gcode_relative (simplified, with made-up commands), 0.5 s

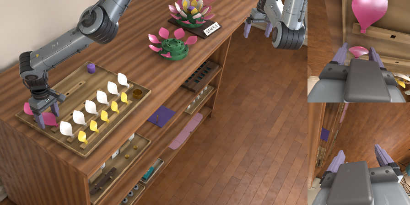R 273 -296 176, 0 0 -100, 0 -100 0, 94. L -68 643 35, -6 -7 -100, 76 -65 0, 67. Base. Camera -1084 437 1071, 71 -14 -69, -14 -99 6

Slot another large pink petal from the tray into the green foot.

T2 G91 G1 X0.1 Y0.1 Z9.8 A0.0 B0.0 C0.0 S47.2
